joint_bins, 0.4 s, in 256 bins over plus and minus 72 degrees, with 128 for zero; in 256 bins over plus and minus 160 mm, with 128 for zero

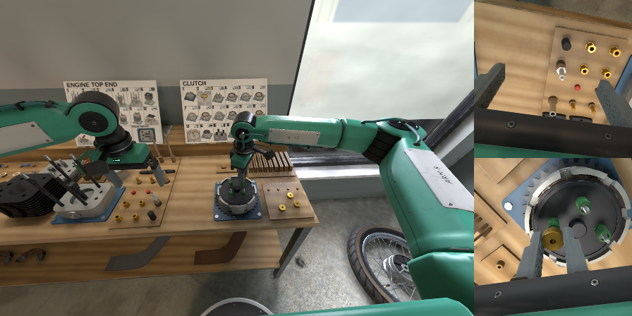R joints 92 26 -91 103 -88 90 -166, 546 -56 105, 0 -1 -100, -89 46 0, 24. L joints 112 58 -98 125 105 -92 65, 452 250 201, 1 0 -100, 2 100 0, 110. Torso joints 555. Base. Camera 140 -5 547, 76 -5 -65, -7 -100 0

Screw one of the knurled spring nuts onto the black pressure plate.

126 128 127 128 126 127 125 23 128 128 128 128 128 128 128 254 128 128 128 128
